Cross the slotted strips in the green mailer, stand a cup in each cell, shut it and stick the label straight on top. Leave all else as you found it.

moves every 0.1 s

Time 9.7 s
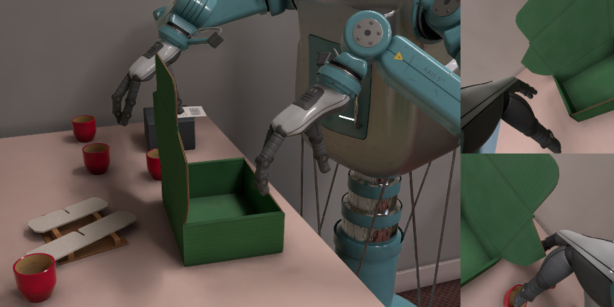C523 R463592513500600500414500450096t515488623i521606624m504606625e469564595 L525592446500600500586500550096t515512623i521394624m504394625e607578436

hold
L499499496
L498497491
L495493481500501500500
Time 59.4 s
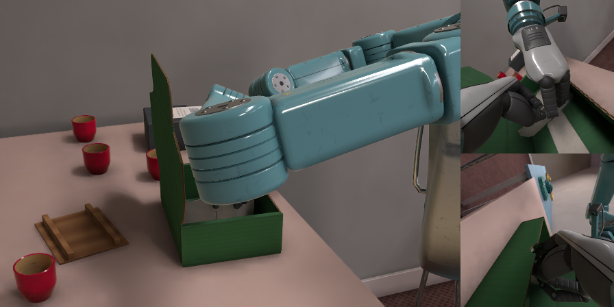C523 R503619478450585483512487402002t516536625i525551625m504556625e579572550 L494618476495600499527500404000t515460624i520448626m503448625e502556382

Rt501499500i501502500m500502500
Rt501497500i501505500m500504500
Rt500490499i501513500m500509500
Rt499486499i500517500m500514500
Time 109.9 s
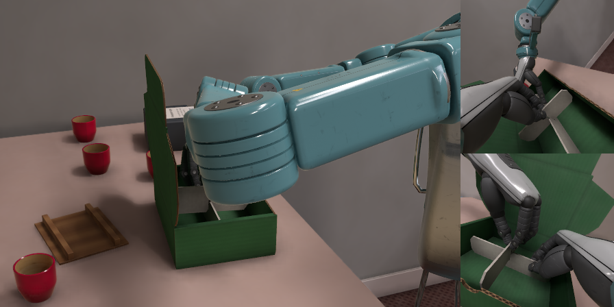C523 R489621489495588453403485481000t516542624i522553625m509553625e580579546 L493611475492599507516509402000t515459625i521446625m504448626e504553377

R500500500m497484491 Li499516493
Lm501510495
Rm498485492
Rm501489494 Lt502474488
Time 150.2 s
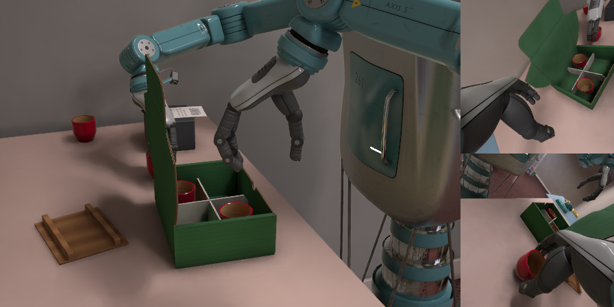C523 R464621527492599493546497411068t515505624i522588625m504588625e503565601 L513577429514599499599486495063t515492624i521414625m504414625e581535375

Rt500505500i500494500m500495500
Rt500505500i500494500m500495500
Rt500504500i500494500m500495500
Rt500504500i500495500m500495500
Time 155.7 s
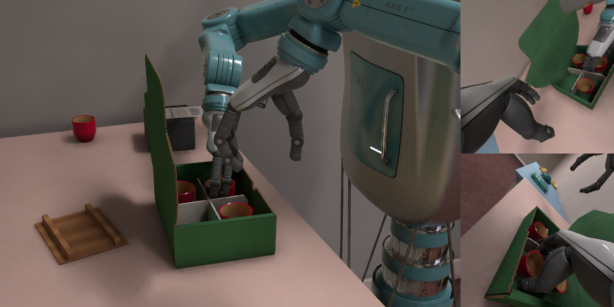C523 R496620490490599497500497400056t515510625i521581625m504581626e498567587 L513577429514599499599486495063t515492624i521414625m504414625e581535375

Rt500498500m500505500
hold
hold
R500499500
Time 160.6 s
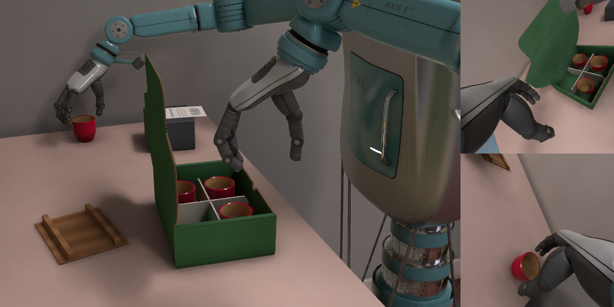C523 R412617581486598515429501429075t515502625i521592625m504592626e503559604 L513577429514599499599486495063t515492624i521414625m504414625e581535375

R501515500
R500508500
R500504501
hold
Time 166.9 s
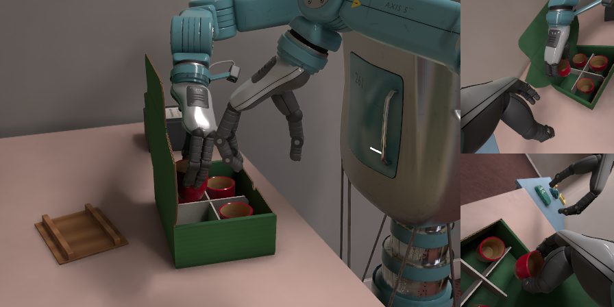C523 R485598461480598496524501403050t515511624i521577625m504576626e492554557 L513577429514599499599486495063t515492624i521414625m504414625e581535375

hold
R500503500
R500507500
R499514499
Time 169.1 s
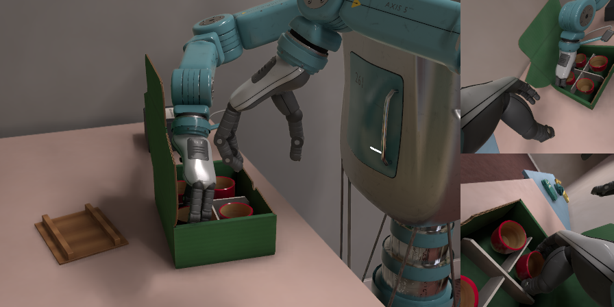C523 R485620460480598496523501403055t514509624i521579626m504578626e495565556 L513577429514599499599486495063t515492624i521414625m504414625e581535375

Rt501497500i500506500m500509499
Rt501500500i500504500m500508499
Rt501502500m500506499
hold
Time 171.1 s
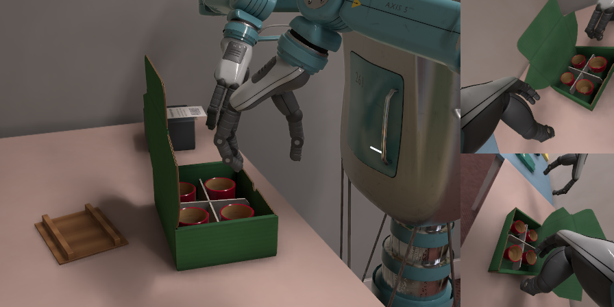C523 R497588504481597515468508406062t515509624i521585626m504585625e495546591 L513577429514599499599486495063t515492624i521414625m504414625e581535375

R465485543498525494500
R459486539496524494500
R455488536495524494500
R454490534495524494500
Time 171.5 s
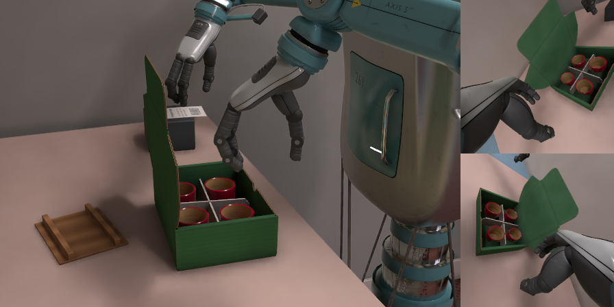C523 R484583519493599514441508419062t515509624i521585626m504585625e503544606 L513577429514599499599486495063t515492624i521414625m504414625e581535375

R458491533494524495500
R464491532493523497500
R476493530494520500500
R488495525495516502500e515497518
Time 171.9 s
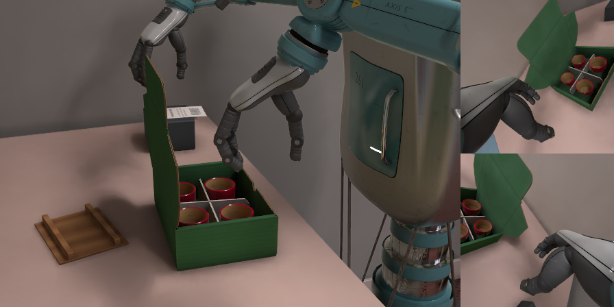C523 R467579534504600504416505445062t515509624i521585626m504585625e508544614 L513577429514599499599486495063t515492624i521414625m504414625e581535375

R496497516497510502500
R499498509498505502500
hold
hold
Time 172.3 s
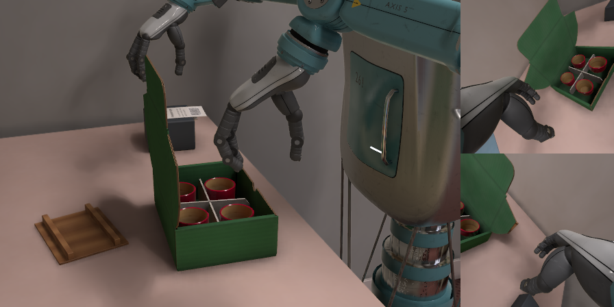C523 R466578539501600500411501454062t515509624i521585626m504585625e512543618 L513577429514599499599486495063t515492624i521414625m504414625e581535375

hold
B497503500
B488512500
B476522500
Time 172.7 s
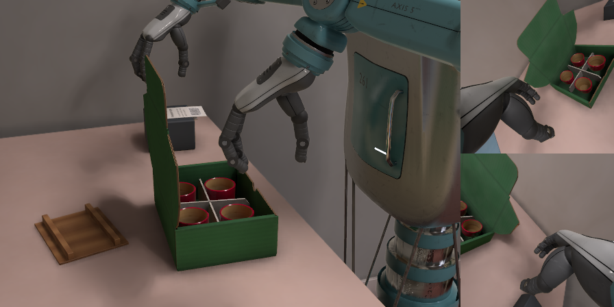C523 R467579538502600500411502454062t515509624i521585626m504585625e514543616 L515578428515599499599485495063t515492624i521414625m504414625e583535374

B468530501
R503498499 B465533501
B468531501
B476523500
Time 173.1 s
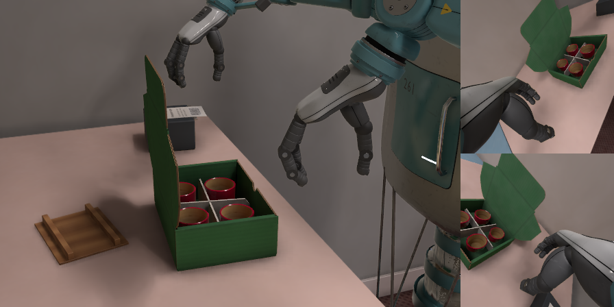C523 R488578526501600501412501453062t515509624i521585626m504585625e531543606 L535577417514599500599486495063t515492624i521414625m504414625e601535364

B488511500
hold
hold
hold
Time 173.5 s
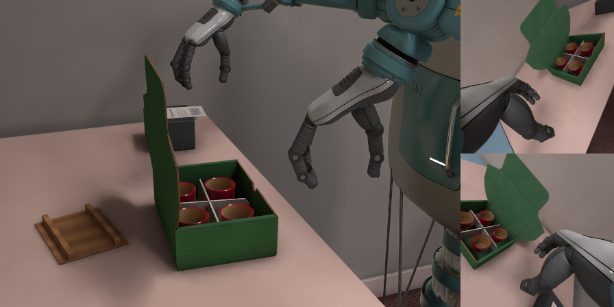C523 R489578526501600501411501454062t515509624i521585626m504585625e535543605 L536578416514599499599486495063t515492624i521414625m504414625e605535362

hold
hold
hold
hold
hold
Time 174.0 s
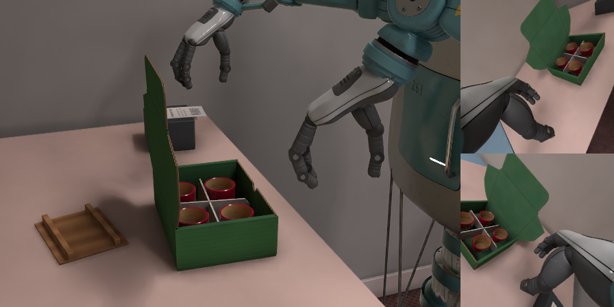C523 R489578526501600501411501454062t515509624i521585626m504585625e535543605 L537577416514599499599486495063t515492624i521414625m504414625e605535363

R500499500500498502500 L498500501499502501500t500499500
R499497501500496505500t500505500i500498500m500499500 L494499502497505503500t500495500i500503500m500502500
R499495501501492508500t500502500m500498500 L489498503494509505500t500498500i500502500
R498493501501488512500t500504500 L485498503492513507500t500496500i500503500
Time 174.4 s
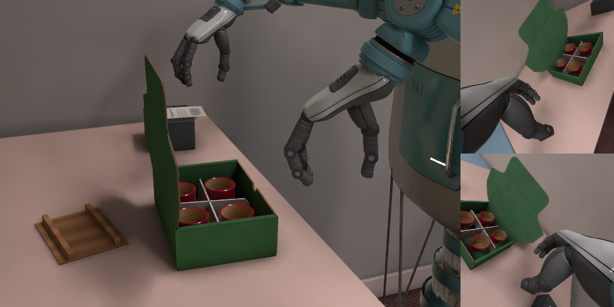C523 R489577526495600501415496448058t515511624i521584626m504584625e536543606 L534577417510599494599489489059t515490625i521416625m504416625e603535363

R497492501501485515500t500499500 L482499505490517509500t500501500i500501500m500501500
R497491501501483517500 L481499505489519511500t500501500
R497492500502483519500 L480500506490520512500t500501500i500499500
R496493499502483519500 L481501506491520513500
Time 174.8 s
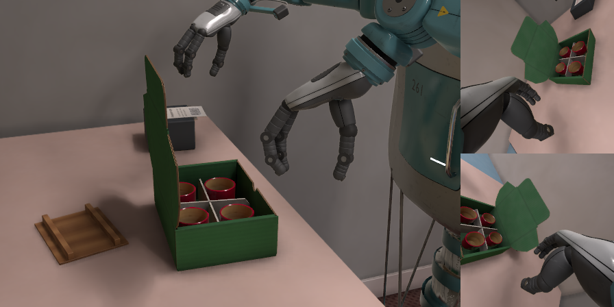C523 R486573526471596499432478430058t515511624i521583626m504583625e542544611 L526577418492597479593500464058t515490625i521417625m504416625e599536364

R495494498501483519500 L482502506491520514500
R494495497501483519500 L483503506491519515500
R493497496501483520500 L483504507492519516500
R492499494501483520500 L484505507493519516500
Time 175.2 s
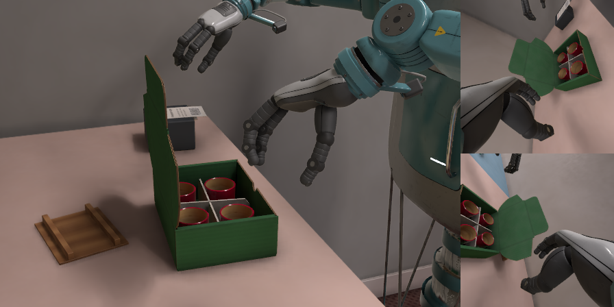C523 R483570524446584490460464416058t515510624i521583626m504583625e548545615 L517577421465590473578512439058t515490625i521416625m504416625e600539363

R491501492501484520500 L485506506493519516500
R490503490502484520500 L485506506493519516500e505507499
R488506487502484519500 L486507506493519516500e505506499
R487509484503484519500 L486508506493519516500
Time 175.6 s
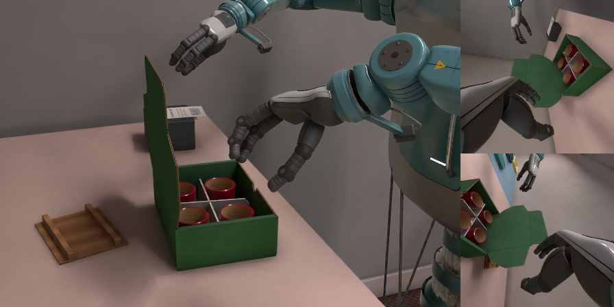C523 R478571520428566477492460409058t515510624i521583626m504583625e549548616 L510579424439576478554520418058t515490625i521416625m504416625e602542363

R486512482504483519500 L486509506493519516500
R486515481505482517500 L486508505493518515500
R488512484504485512500 L489506504495514511500
R490506492504491507500 L492504503496510507500
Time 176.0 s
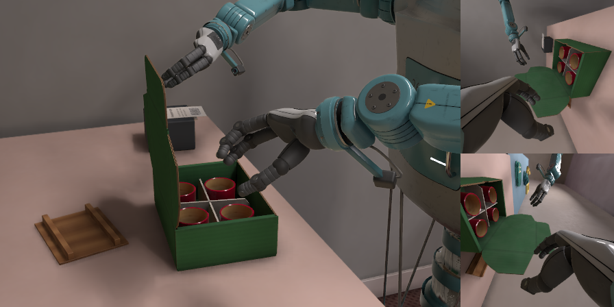C523 R472576512422550462523467409058t515510624i521583626m504583625e542544611 L503582426421560489528520406058t515490625i521416625m504416625e602545363

R493506496504493504500 L494503502497508505500
R494507497505493503500 L495503502497507505500
R494507497505493504500 L494503502497507505500
R494508495505491504500 L492504503496510505500
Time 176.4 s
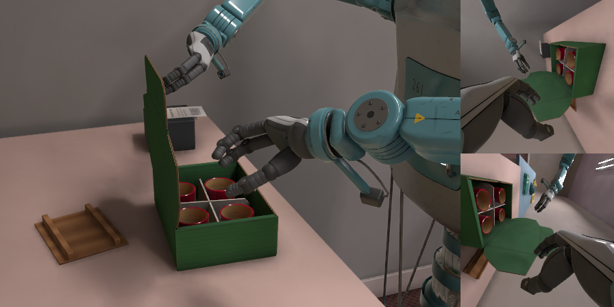C523 R470577510423548458533473409058t515510624i521583626m504583625e537532605 L501583427416554495517517403058t515490625i521416625m504416625e600543363

R492509495508486503500e485477476 L489505503494514506500
R490510496510482503500e482476470 L485505502493517506500e472461514
R490510498512479502500e482481468 L482504499492520504500e466458521
R491508500512478500500e482488468 L481503498491523500500e463464527
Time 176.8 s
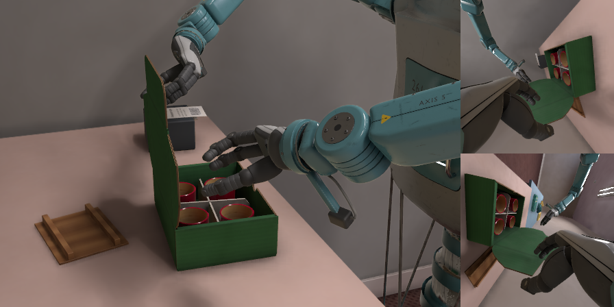C523 R466582508433550446557488418058t515510624i521583626m504583625e530523594 L495585429412546512491508401058t515490625i521416625m504416625e589529369

R492506503512478499500e484496471 L481501497491524496500e462472530
R493505504511478499500e484504472 L482500497491523492500e462485530
R494502504509480498500e485509475 L483498497493520490500e466498526
R496502504508484498500e488511478 L486498496495517490500e469507523
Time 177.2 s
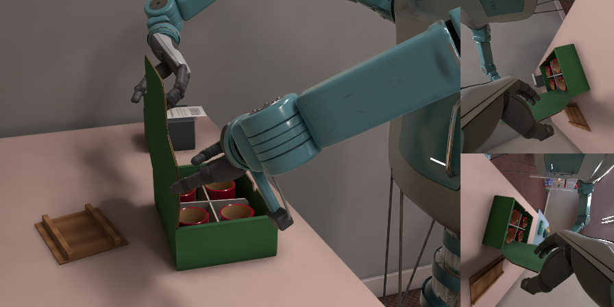C523 R464584509452560436579498439058t515510624i521583626m504583625e523524582 L487585428424556533459499409058t515490625i521416625m504416625e573522381

R497501503505490499500e491508485 L490497497497512492500e476510519
R498500501503494499500 L493497498498508494500e484509513
R500499501 L497498499499504497500
hold
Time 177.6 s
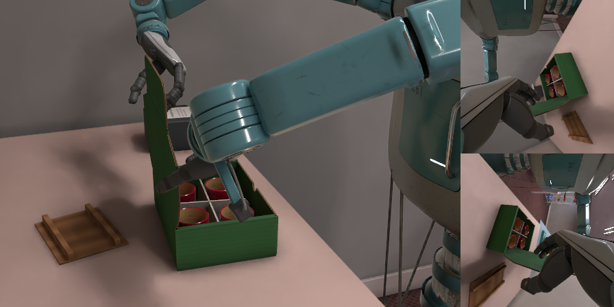C523 R463584510460565435585500448058t515510624i521583626m504583625e520526577 L485584427435564541447500415058t515490625i521416625m504416625e566525387

hold
hold
Rt500501500 Li500501500m500501500
R499501498500499500500t500506500i500494500m500494500 L499501502500499500500t500494500i500506500m500506500
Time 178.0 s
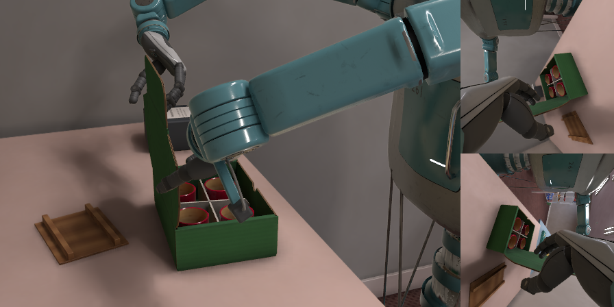C523 R463584510460565435585500448058t515510624i521583626m504583625e520526577 L485584427435564541447500415058t515490625i521416625m504416625e566525387

R499501495t500512500i500489500m500489500e499506499 L498501504t500489500i500512500m500512500
R499502492500498500500t500512500i500488500m500488500e497509497 L497502506500498500500t500489500i500512500m500512500e500501501
R499503491500498500500t500503500i500496500m500496500e497508495 L497503508500498500500t500490500i500505500m500506500e500503500
R500504490t501509498i500494498m500497499e496507494 L497504509500498500500t500497500i500505500m500505500
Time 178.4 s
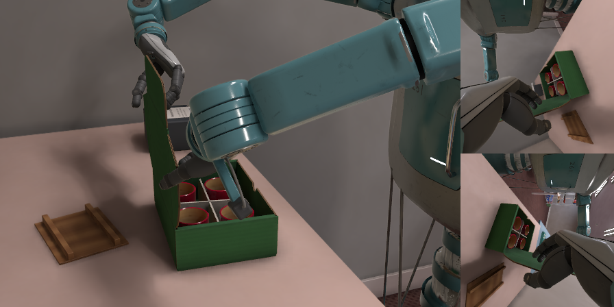C523 R463585508461565434586500449036t515521624i521572626m504572625e519529576 L484585429434564539449500414037t515480625i521428625m504428626e566526387

R500503490500499500500t500499500i500497500m500498500e498504495 L497503508t500497500
R500502492t500503500i500497500m500496500e499504497 L497502508t500497499m500502499
R501502493t500505500i500497500m500498500e499505499 L497502507t501487497i500508498m500505498
R500502497t502522494i499487496m500494498e499506501 L498501503t500499500i500501500m500501500
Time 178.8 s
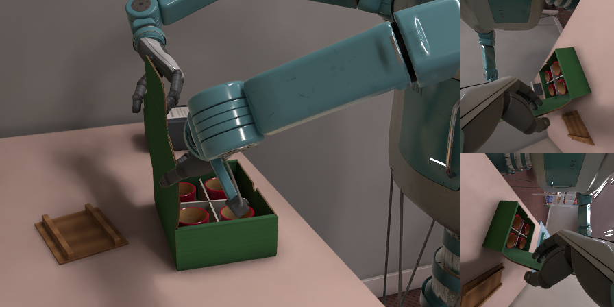C523 R463586504462565434587500451029t515525624i521568625m504569625e518531574 L482586433434564538450500413025t515473624i521433625m504432625e564526388

R499500500t500499500i500499500m499500500 L499500500m500499501
R500500502500502500500t500507498i500495499m500497499 L501500498500498500500i500496501
R501500501500505500500t499488503i501507502m500500501e504501512 L502500499500495500500
R505500501500512500500t499493502i500505501e509499525 L505500501500488500500
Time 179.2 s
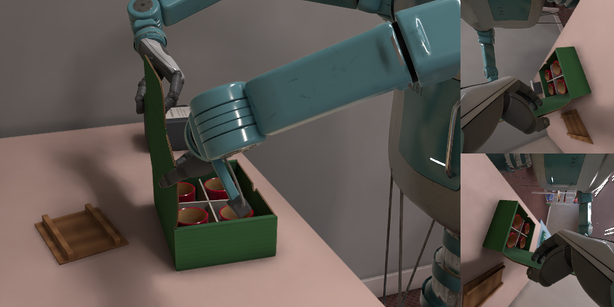C523 R463586504460565435585500448019t516532623i521563624m504568624e519532577 L482586433432564536453500412028t515475624i521432625m504432626e565526387

R508499501500518500500t499492502m500501501e515494533 L507499504500482500500
R511498500500521501500t500498500 L509499506500479500500
R511498498499522501500 L509499507500477500500
R511500497499523500500 L508500508500477500500t500499500
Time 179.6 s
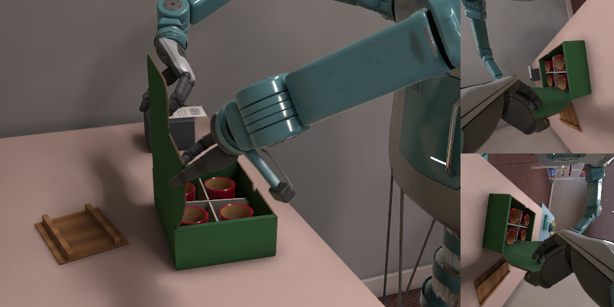C523 R466586504443564449567500426030t515524624i521568625m504569625e525529589 L485586434425564515480500402030t515476625i521432625m504431626e573520382

R510499496500523500500 L507500508500477500500m500501500
R510499495500522500500t501503500 L507499509500478500500
R510499495500520500500 L506499509500479500500t501496500
R509499495500517500500t501508499i500497500m500498500 L505500509500482500500t501496499
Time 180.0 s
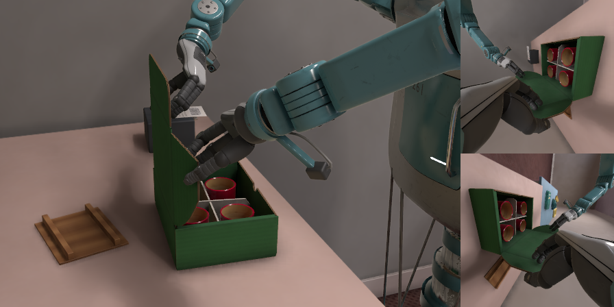C523 R470586503431564466544500410031t515522625i521568625m504569625e529521591 L488586436424564494508500400031t514478625i521432625m504432625e576518380

R508499495500514500500t501512498i500494499m500497499 L504500508501486500500t502495499
R505500497500509500500t501513497i500494499m500496499 L503499505500491500500t502494499
R502500498500504500500t501510498 L501500503500496500500t501494499
R500500499t500504499i500499500 Lt500493499
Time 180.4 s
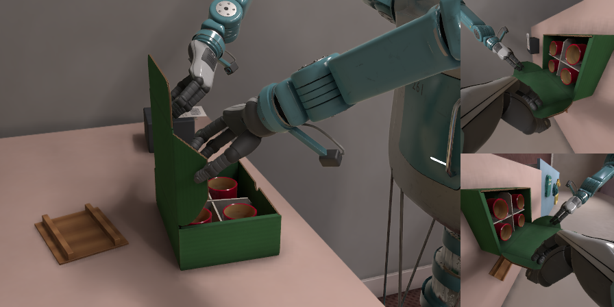C523 R472586502427564478528499404020t516530623i521563624m504566625e529516589 L490586438426564480526500403030t516477625i521432625m504432626e576519380

Rt499501500i500501500 L499500501
Rt499494501i500506501m500503501
Rt499494501 Lt500494499m500500499
Rt499495501
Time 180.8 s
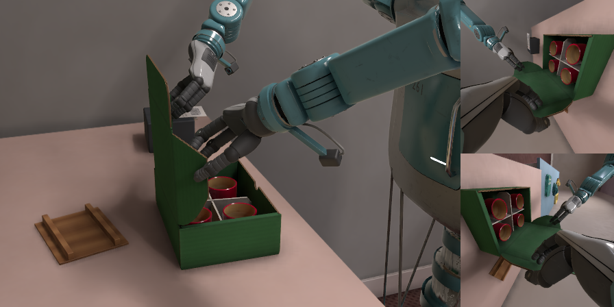C523 R472586502426564479527499404027t515524624i521567625m504567625e529516589 L490586439426564481526500403028t515475624i521432625m504431626e576519380

hold
hold
Rt499503500 Lm500502500
hold
Rt500504499i500496500m500495500 L500500501t500499500i500505500m499500500
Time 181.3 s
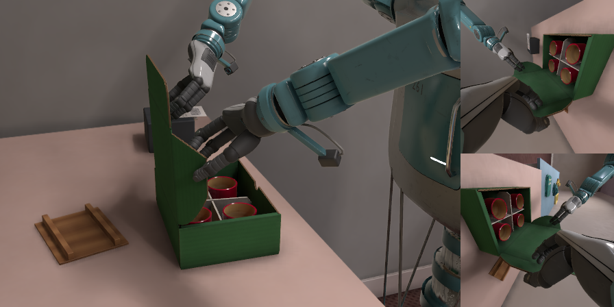C523 R472586502426564478528499404032t515521625i521568625m504568625e529516589 L490586439426564481526500403028t515474624i521432626m504431625e575519380

R502500499 L501500502t499500500m500499500
R504500499i500495500m500495500 L503500503i500506500
R507500499499500500500t500502500i500495500m500495500 L505500504501501500500t500499500i500506500
R508500498499499500500t500501500i500495500m500495500 L506500505i500506500
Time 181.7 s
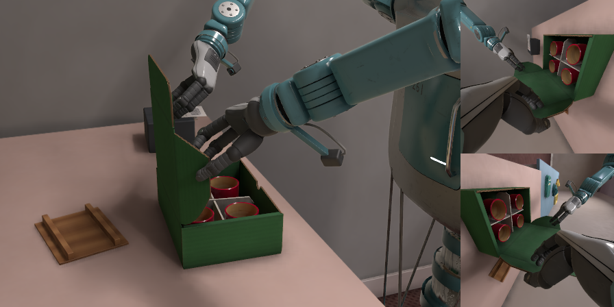C523 R474586502426564478528499404025t515521625i521562625m504561626e529516589 L491586440426564482525501403028t515477625i521439626m504430625e576519380

R509500497499498499500i500495500m500495500 L507501507501501501500i500506500
R510501496499498499500i500495500m500494500 L507501509502502501500i500506500
R511502494498498499500i500495500m500494500 L506501511i500506500
R511502492498498500500i500495500m500494500 L505502513502502500500i500505500
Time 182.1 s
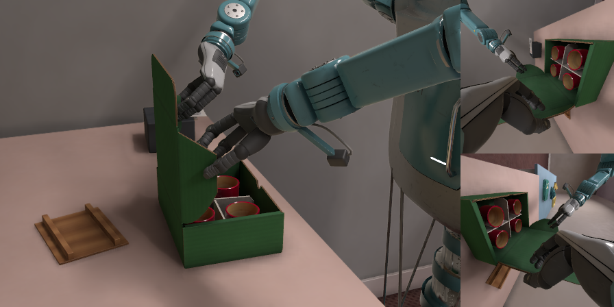C523 R478586500428564474530496405020t515520625i521556626m504554626e530518591 L494586443425564484523503403025t515478625i521446626m504430625e576521379

R510502491498498500500i500495500m500495500 L504502514502502500500t501489498i500505498m500503499
R508502491499498499500t501506499i500499499m500499499 L503502513502502500500t502480495i499509495m500506498
R507502490499498499500t501514498i500496498m500499498 L501503513501502501500t503474492i499512493m500508497
R506502489t502521495i499492496m500497497 L500502513501502501500i499508495
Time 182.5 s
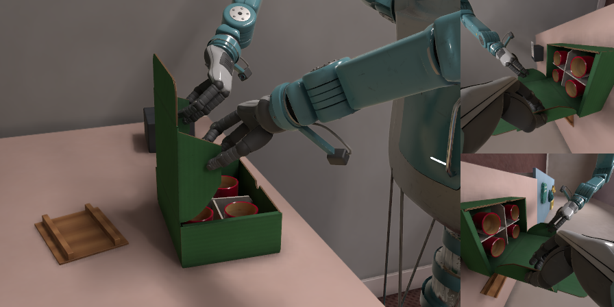C523 R481587496429564472533495406010t514526624i521551624m505551624e529519590 L494587449424564488520505402006t516466622i520453622m504436623e574524379

R505502490499499500500t503526493i499488495m500494497 L499502511501502500500i499508496m500504499
R504501492499499500500 L499501509t501485495i499510496m500503500
Rt502518494i499489495m500495498 L499501505501501500500i500512495
R501501498499499500500i499487495m500496499 Lt501485495i502514494m500502500
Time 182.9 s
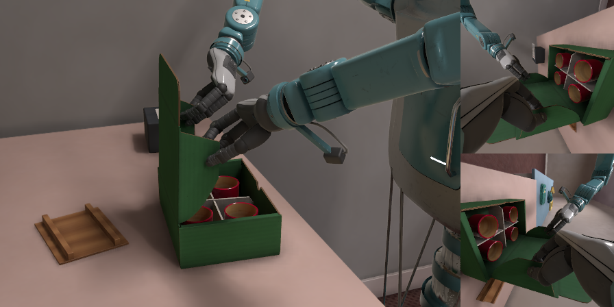C523 R483587494429564470534494406000t515534623i518548623m504546622e527520588 L494587452424564490519507402004t516465622i521452624m504440623e573525380

Rt502518494m500495499 L500501501t501484495i501515494m500503500
Ri501486494
Lt501482494i500515493m500502500
Rt501520493i498487494 Li500516493
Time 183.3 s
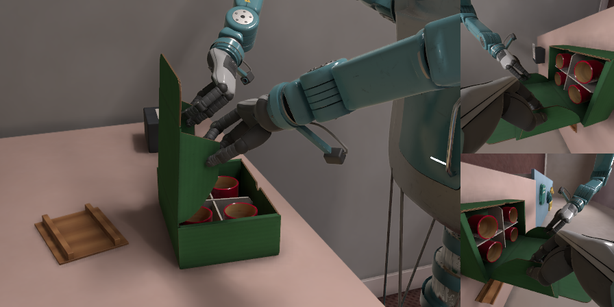C523 R483587493429564470534493406000t516533623i522547624m504544623e527521589 L494587452424564490519507402002t516465623i520452624m504443623e573526380

Rt500518494i498489495 Lt501483494i500514494
R502502500t500516495i498490495m501498499 L502502501t500486495i499512494
R505503501t500514496i499491496m501499500 L505504501t500487496i498511495m500499501
R509507502t500513496 L509508502t499488497i498510496
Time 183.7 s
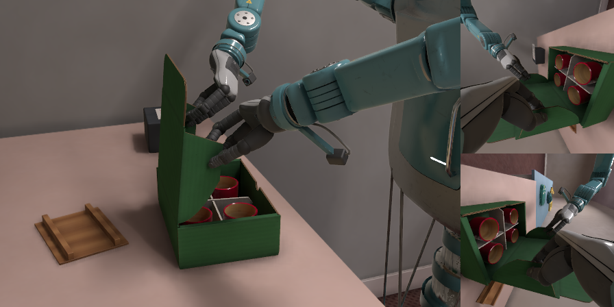C523 R484588494429564470534493406000t515532623i518547624m505545623e528521589 L496588452424564490519507402003t516466623i520452625m504442623e573526380

R513510503i502492497 L514511504t499489497m500498501
R517515504t501512496 L517516504
R518519506t501511497m500499499 L518520504t501489497
R517522508i499492496 L518523503i500509496
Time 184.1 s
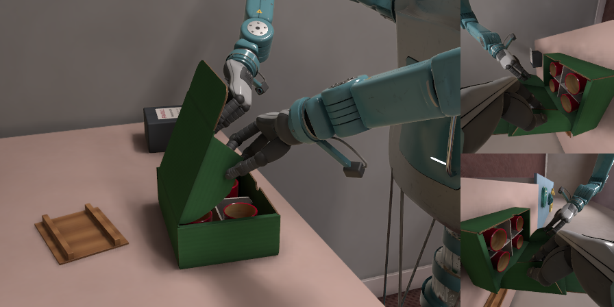C523 R490593495429563470534493406000t514532623i521548625m505545623e528525592 L502593454423564490519507402004t514467624i520453624m504441624e574532378

R515524510t501511497 L516525501
R511522510m500500501 L513524500
R507519509 L510521498
R503513507 L506515498
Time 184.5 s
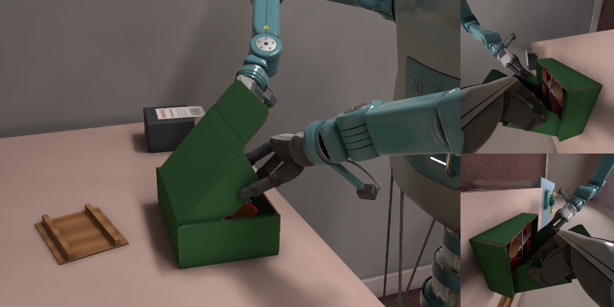C523 R495602500429563470534493406000t514533623i520547624m505546624e529533596 L507603453423563490519507402004t514465624i522453625m504441624e576541375

R501508504t502509498m500498499 L504510499
R500504502 Lt503491498
hold
hold
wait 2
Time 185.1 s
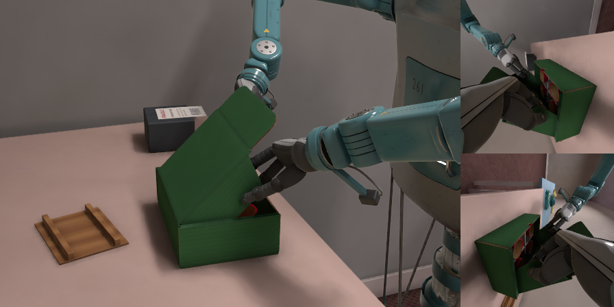C523 R496604500429563470534493406000t514533624i520547624m504546624e530535597 L508604453423563490519507402003t514465624i522452625m504441624e576543375

Rt504509497i500494497 Lt502495498i498506497
Lt500499500i500501500
L500502500t500501500i500499500m500499500
Lt500502500i501499500m500498500
Lt501502500i500498500m500497500
Lt501502500i500497500m500497500
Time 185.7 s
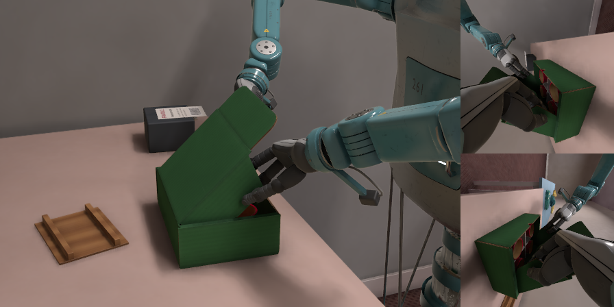C523 R495604500429563470534493406000t514533623i521547624m504546624e530535597 L508604453424564490519507402008t514468624i522451625m504439624e576543375

Lt501508500i500489500m500492500
Lt501513500i500479500m500486501
Lt500516500i500479500m500482501
Lt500518500i499476500m500481501
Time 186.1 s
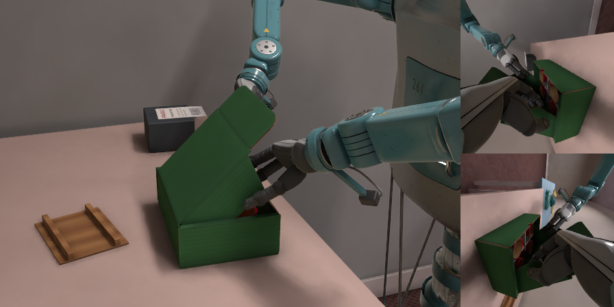C523 R495604500429563470534493406000t514533623i521547624m504546624e530535597 L508604453424564490519507402036t515480624i522432625m504425625e576543375

Rt504509498m500497498 Lt500518501i499479501m500481501
Lt500518500i499480500m500482500
Lt500511500m500490500
Lt500504500m500497500
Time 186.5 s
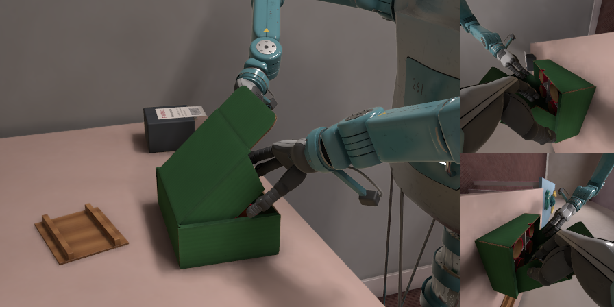C523 R495604500429563470534493406000t514533623i521547624m504546623e530535597 L508604453424564490519507402079t515500624i521408625m504404625e576543375

Lm500502500
hold
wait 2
L501500500
L504498500
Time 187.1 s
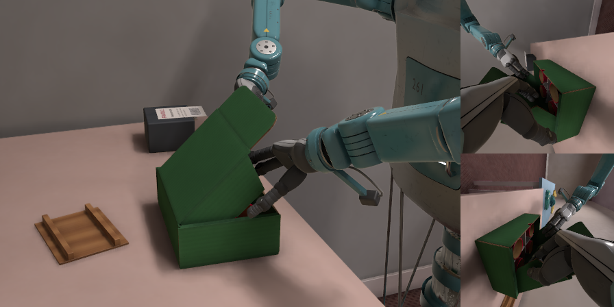C523 R495604500429563470534493406000t514533623i521547624m504546623e530535597 L508604453424564490519507402079t515500625i521406625m504405625e576543375

L507494500
L512490500e505490496
L517486500e508487494
L523482500500500499500e512485492
